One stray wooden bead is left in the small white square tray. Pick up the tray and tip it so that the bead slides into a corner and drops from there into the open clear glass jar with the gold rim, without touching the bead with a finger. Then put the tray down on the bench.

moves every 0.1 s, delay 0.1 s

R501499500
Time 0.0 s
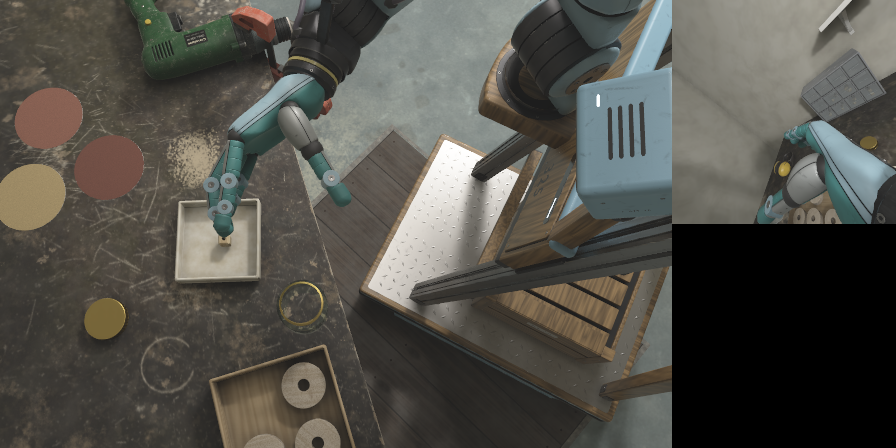C573 R484628292524512404403499476096t515488623i521606624m504606625r487607622l472604602e574574373

hold
Ri501500500r500489501l500498501
Ri502500500m501500500r500458494l502476507
Rm502500500r502436467l506446496
Rm502500500r503448447l507438468
Ri501500500r502477454l504461454
Rr501496475l502487462
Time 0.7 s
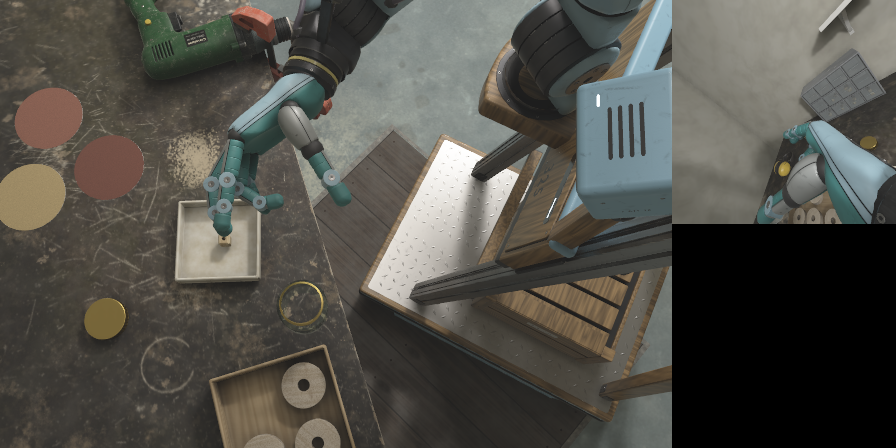C573 R484628293524512404403499476096t515488623i523605624m505606625r488551604l476565606e574574373

Rr500500493l500501483
Ri500498501r500499497l501500495
R496504501502501500500t500504501i500493501m500496500r500500498l500500498
R489510504504502501500t500507501i500490501m500493500
R478520508508503502500t500510501i500489500m500490500l500500499
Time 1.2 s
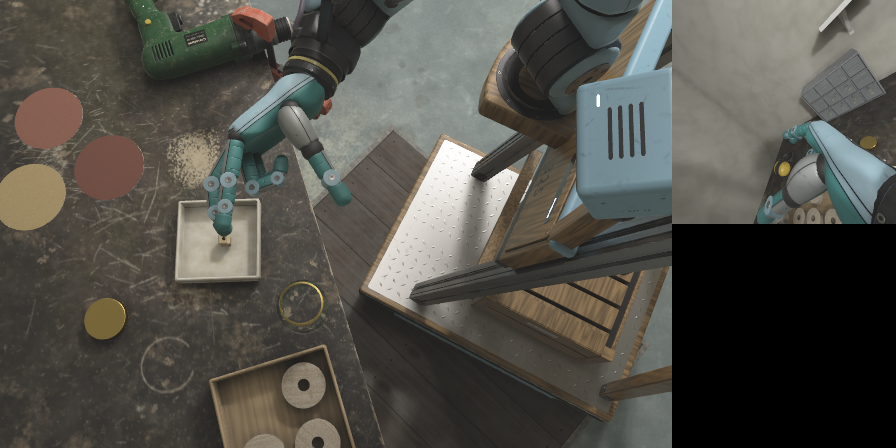C573 R484628293524512404403499476096t515488623i524603625m506606625r490540567l479539561e574574373

R469528511511504502500t500510501i500490500m500489500
R462536515513505503500t500511500i500490500m500489500
R459543517515505503500t500511500i500489500m500489500
R457547519516505503500t500511500i500489500m500489500
R457550520516505502500t500510500i500489500m500489500
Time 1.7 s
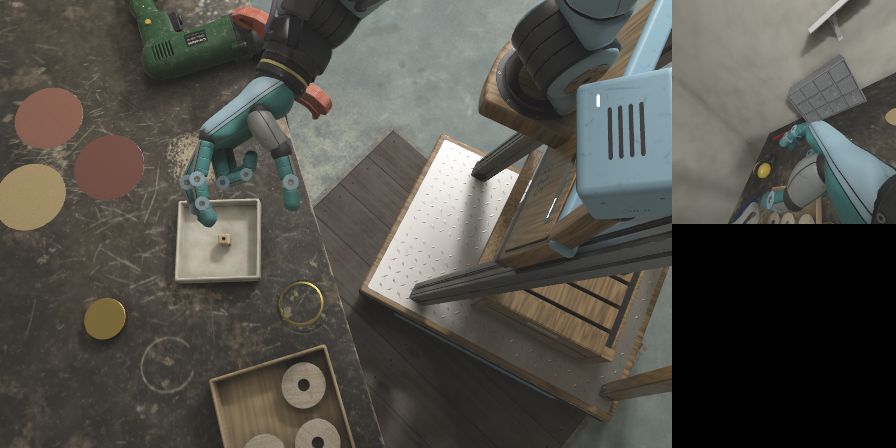C573 R472640297518525405402499481068t515504624i523585626m506589625r490540566l478539560e565575369

R458552521516505502500t500511500i500495500m500489500
R459553521516505502500t500509500i500495500m500495500
R460554522516505502500t500503500m500495500
R462554522516504502500t500503500
R463555522517504502500i500498500e459518485
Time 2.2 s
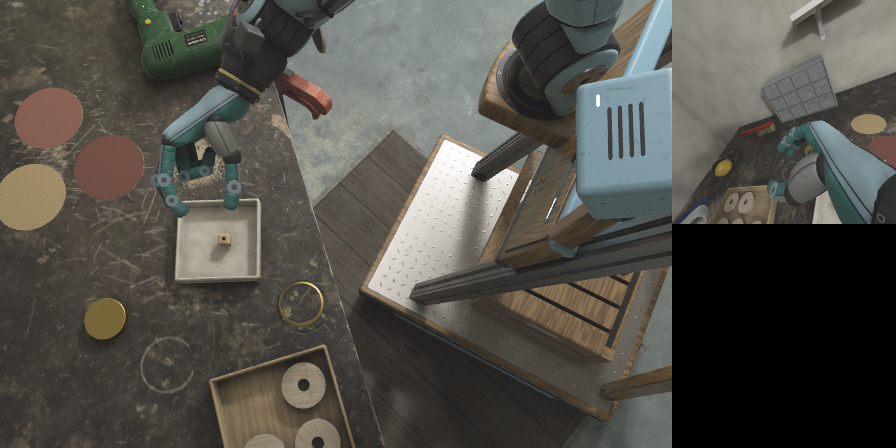C573 R457658304512543411401500486043t515518625i523575626m506577625r490540566l478539560e549579364

R465556522517504502500t500509499i500495499m500495499r500501498l501501498e460519484
R466557523517504502500t500501500i500499500m500499500r500501500l501500500e461521484
R469558522518503502500i500501500e461522484
R471559523518503501500r500500501
R474561522518503501500i500502500
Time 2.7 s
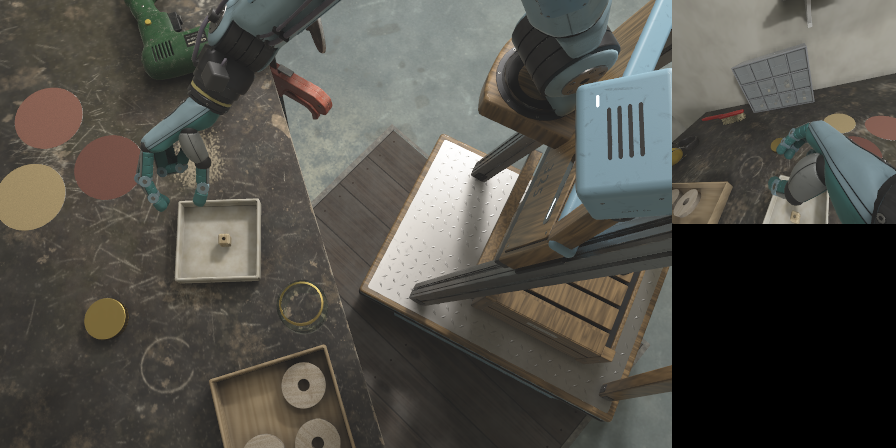C573 R442680312507562421400499491034t515523624i523571625m506572625r490541565l479539559e533586359

R478558521517503501500
R484553518516503501500
R489542514513502500500
R494531510510501500500
R497520507507501500500
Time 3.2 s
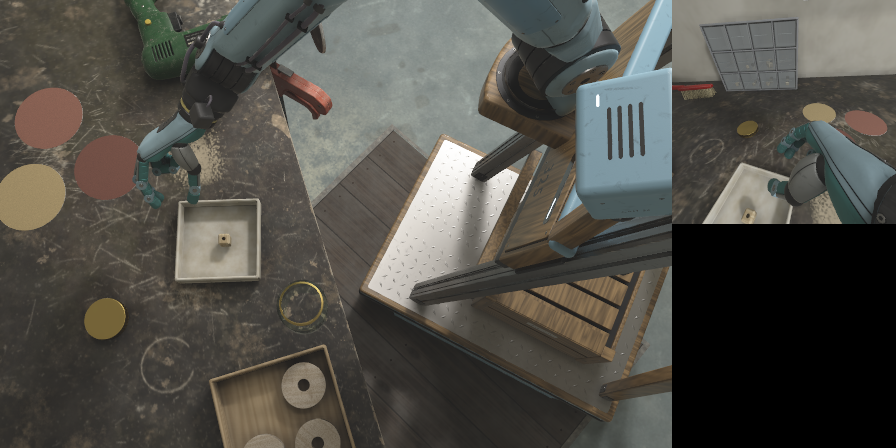C573 R433703321503578437400500494038t515520625i524574625m506573625r490540566l479539560e521595353

R499511504
hold
hold
hold
hold
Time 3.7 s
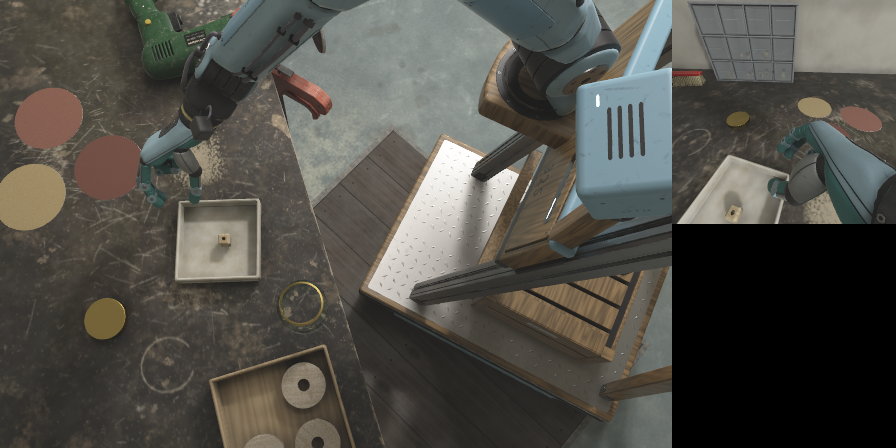C573 R431711323503582443400500495038t515520625i524574625m506573625r490540566l479539560e518597352

hold
hold
R501498500
hold
hold
R501498500
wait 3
R499506495t500503500i500498500m500498500e496506492
R496515492t500506500i500495500m500495500
R495526489
R495533489t500505500i500495500m500495500
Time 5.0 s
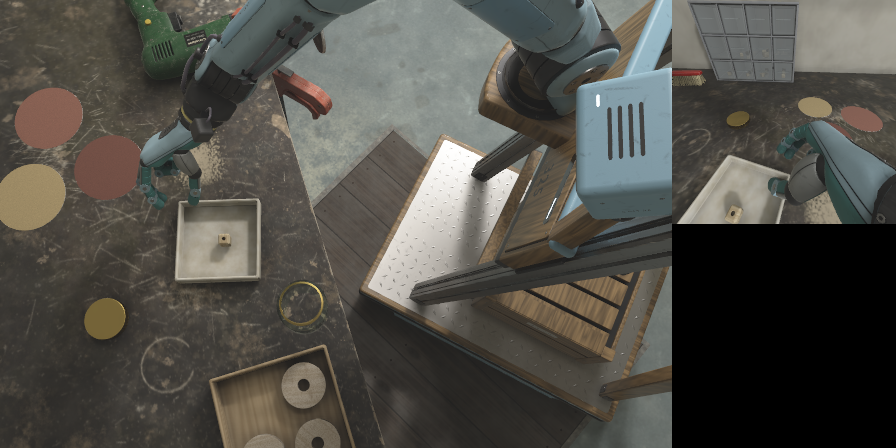C573 R431711323503582443400500495036t515521625i523573625m506572625r490540566l479539560e518598350

R497533491t500505500i500495500m500495500
R499529493t500505500i500495500m500495500
R500521496t500505500i500495500m500495500
R501514497t500504500i500495500m500495500
R501508499t500505500i500495500m500495500
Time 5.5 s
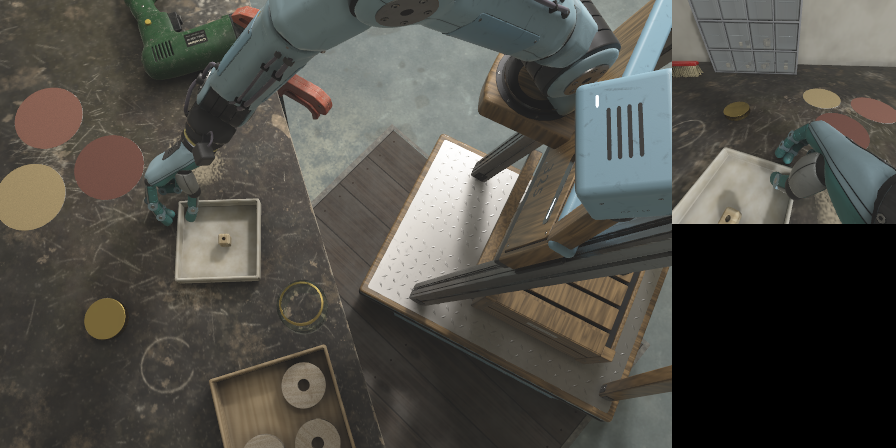C573 R429723319503582443400500495018t515530625i524564625m506563625r490540566l479539560e511606346

Rt500505500i500495500m500495500
Rt500505500i500495500m500495500
Rt500505500i500495500m500495500
Rt500505500i500494500m500495500
Rt499505500i500494500m500495500
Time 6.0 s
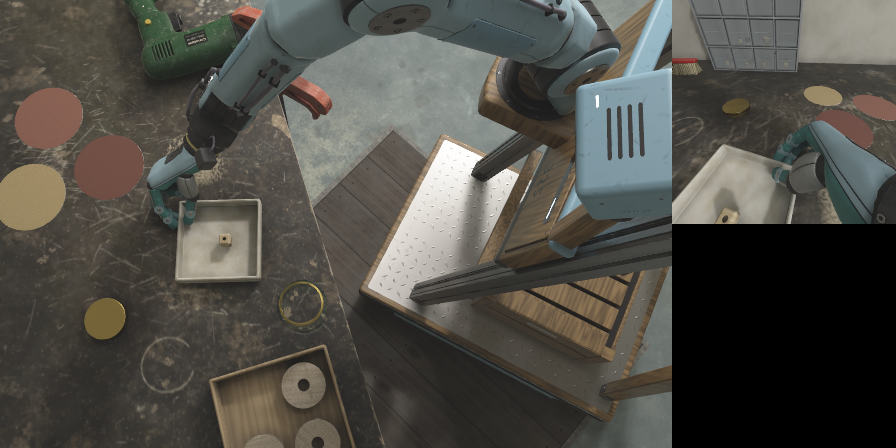C573 R429726319503582443400500495005t516537625i524557626m506557626r490540566l479539560e509607345

Rt500507497i499497498m500497498
Rt501518492i498493496m500493495r500500498l500500498
Rt503528486i497488493m499488492r500500497l500500497
Rt502522491i498490496m499490495l501500497
Rt502519492m499491495r500500497l501501497
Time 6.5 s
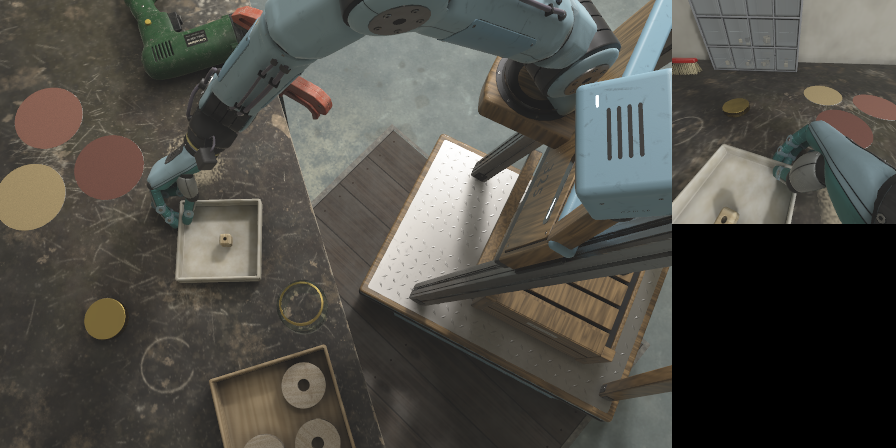C573 R429726319503582443400500495000t515540624i524554625m506554625r490540564l479539558e509607345

Rr500500497
Rl500500498
Rm499491496r500500497l500500498
Rl502497501
Rl502498501
R501499500
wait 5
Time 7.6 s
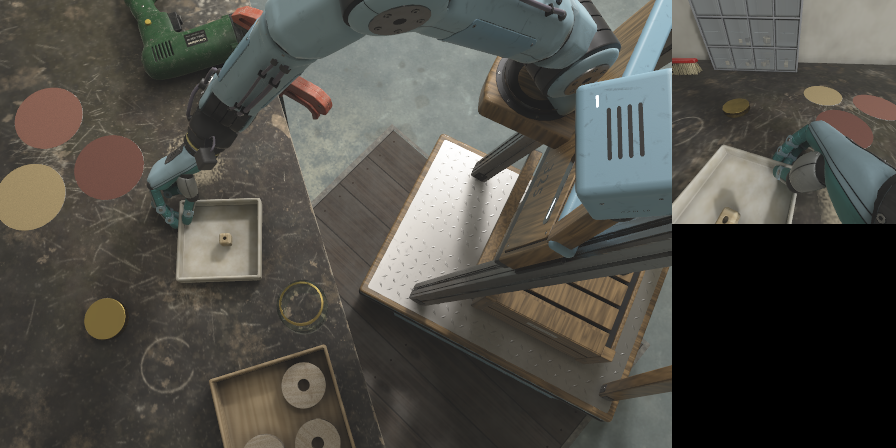C573 R429726319503582443400500495000t515540624i524554625m505554625r490540559l480537555e509607345

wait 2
R500490499501499501500
R500480497503498503500e512489498
R499466492505496506500e521481497
R498456488508493509500e527477496
R498449482509489512500e531475497
R499444478510486515500
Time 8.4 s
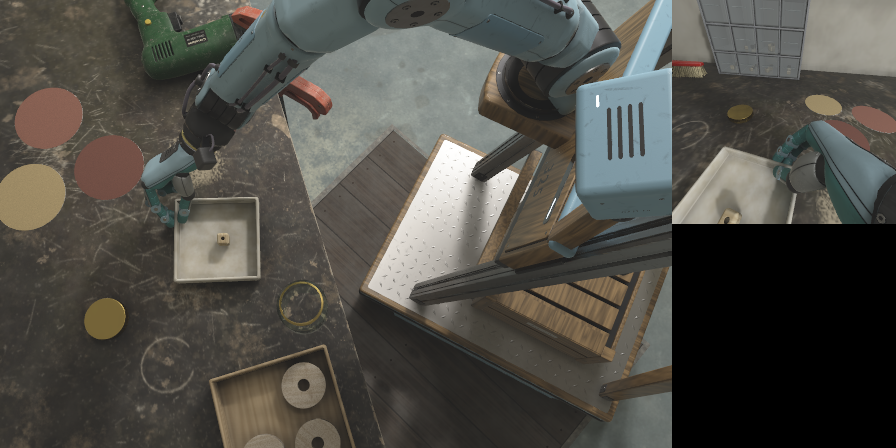C573 R429718317501585447400496492000t515539624i524554625m505555625r490540559l480537555e514603344

R501444473510484516500
R503446471510483517500
R505449468509482516500
R507452468508482516500
R510455466506481516500
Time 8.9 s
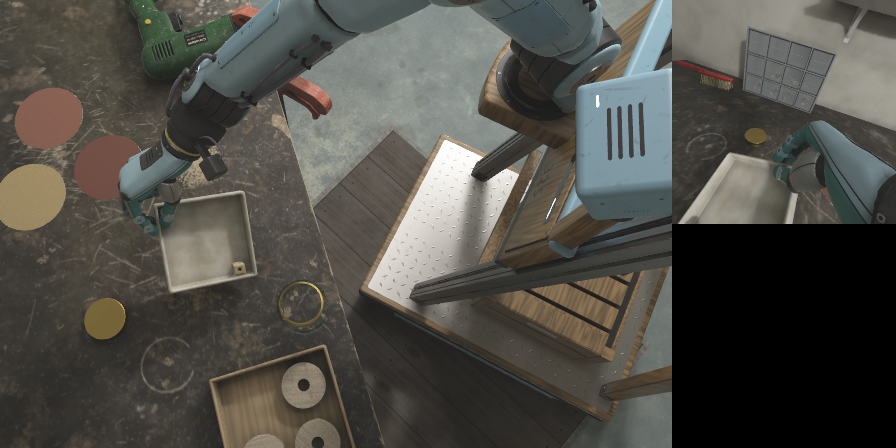C573 R428700309493590456406480473000t515539624i524554625m505555625r490540559l480537555e526594344

R513457466505481516500
R516459465504480516500e521488499
R518461466503480516500
R520464466503480516500
R522466468502480516500
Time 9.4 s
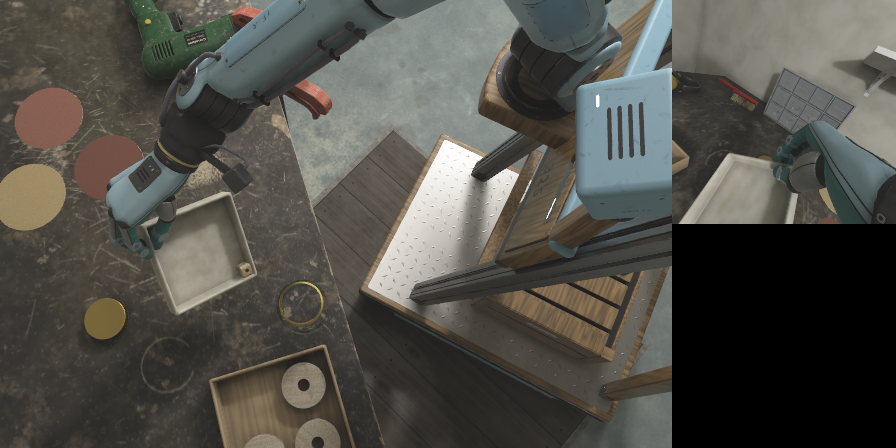C573 R433683295483590460424463447000t515539624i524554625m505555625r490540559l480537555e535589345

R525468468501480516500
R527469470500480516500
R529471472499480516500
R530472473498480516500
R532474475497480516500
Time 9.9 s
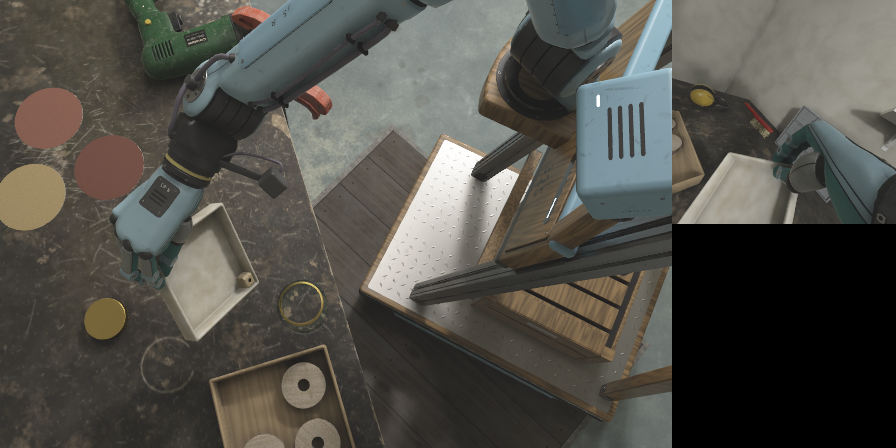C573 R440672284476587457447451431000t515539624i524554625m505555625r490540559l480537555e541585346

R533475476497480516500
R535477480496480516500
R536479482495480516500
R537481485494480516500
R537482488493481516500e507497502
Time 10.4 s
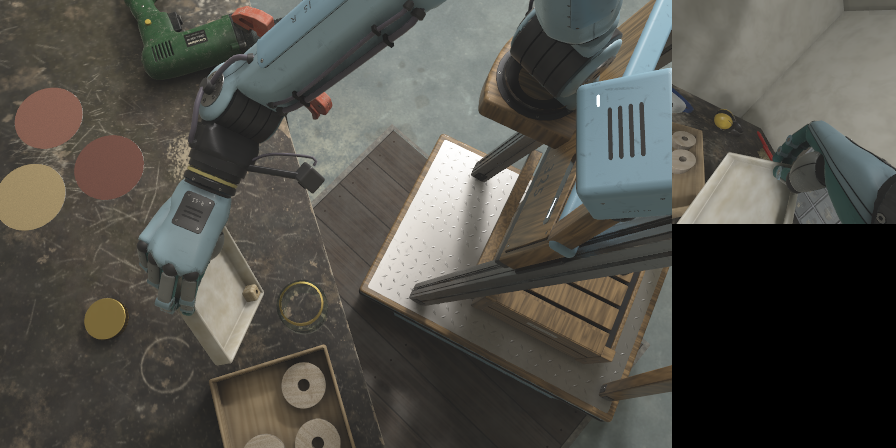C573 R454661274470579446481439423000t515539624i524554625m505555625r490540559l480537555e545583349

R537485491492481516500
R538487494491482516500
R537490497490483516500
R537492500489484516500
R533495503489486515500
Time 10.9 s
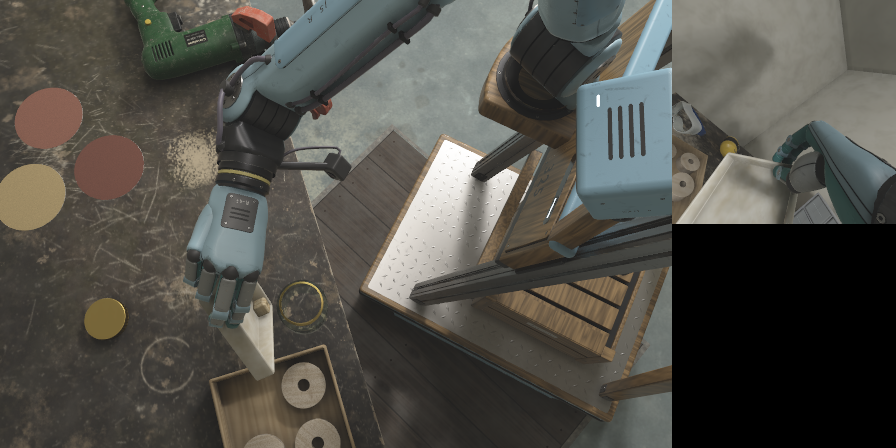C573 R468655270470565431514431429000t515539624i524554625m505554625r490540559l480537555e547582350

R528497505490488513500
R520498504493492509500
R513499502495495505500
R507499501
hold
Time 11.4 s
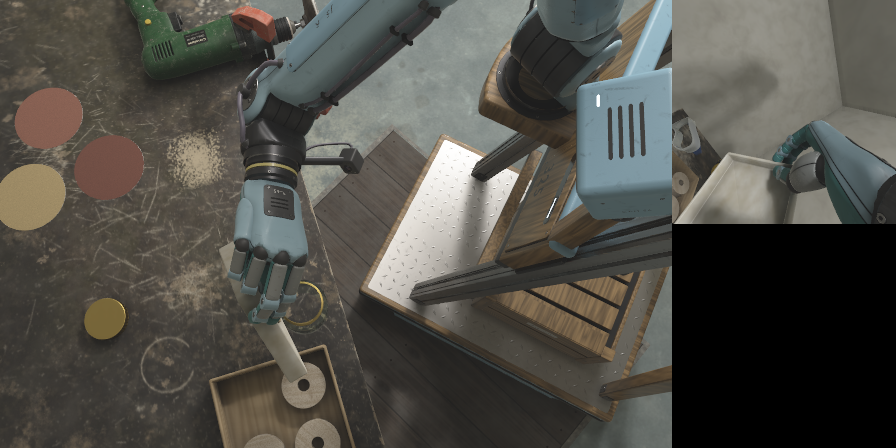C573 R477654271471552419534427441000t515539624i524554625m505554625r490540559l480537555e546582351

R502500501500499501500
hold
R501499500
hold
R502499501
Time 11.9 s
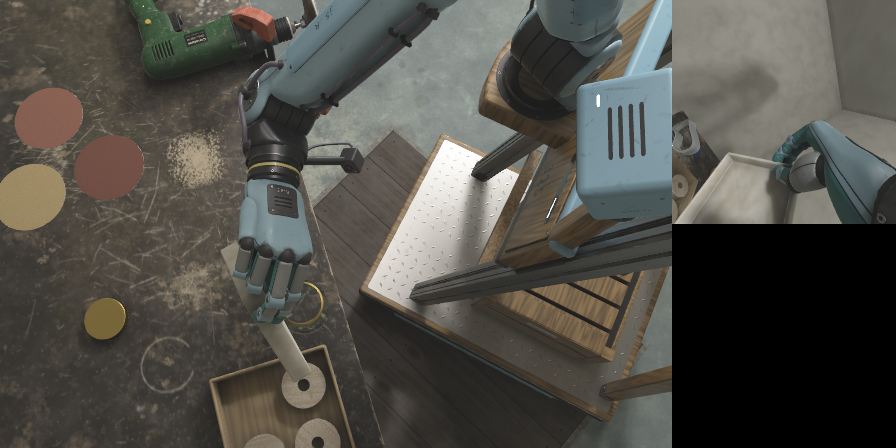C573 R478654271472551419536427442000t515539624i524554625m505554625r490540559l480537555e546582350

R507499507
R513501515499500502500
R520507521496500506500
R525514523493500511500
R525518520491500514500
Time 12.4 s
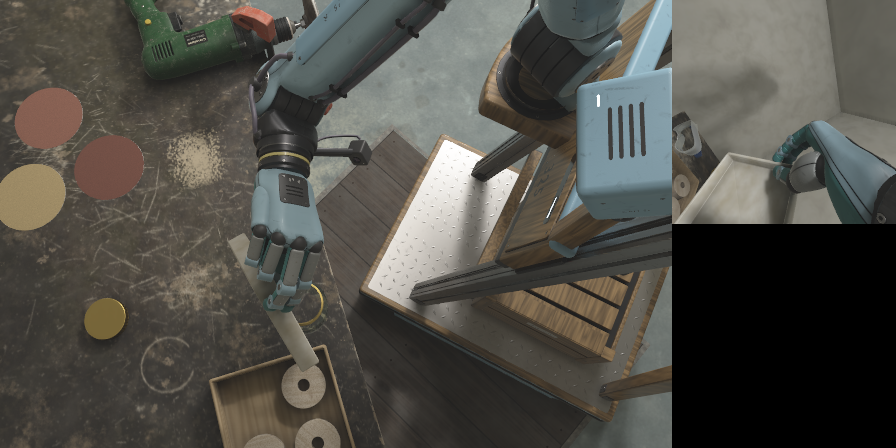C573 R481654275471549418537427443000t515539624i524554625m505554625r490540559l480537555e547581352

R523517515491500514500
R518512511492500512500
R514507508494500510500
R509503506
hold
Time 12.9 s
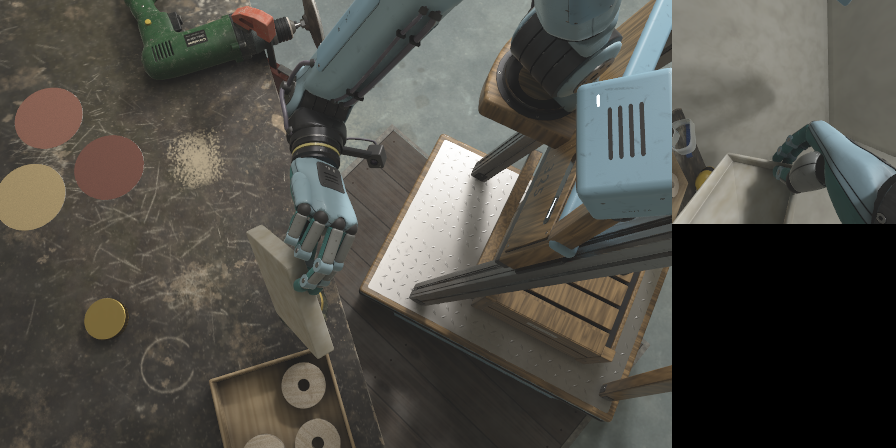C573 R488659281464535413549428451000t515539624i524554625m505554625r490540559l480537555e544583352

R503500501
hold
hold
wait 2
R505501502497500504500
R509503504495500508500
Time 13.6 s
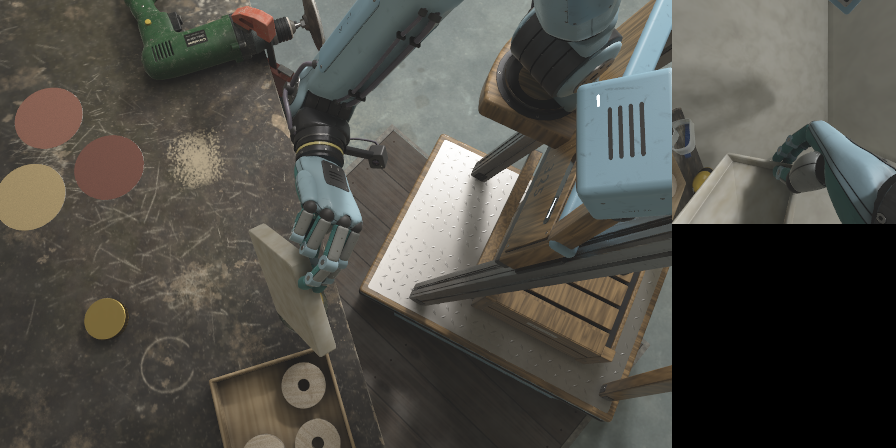C573 R489660281463532413551429452000t515539624i524554625m505554625r490540559l480537555e544583351

R515507506492500512500e490507490
R518509508491500515500e486509488
R518510509491500516500
R517510509492500515500
R514508508493500512500e482509498
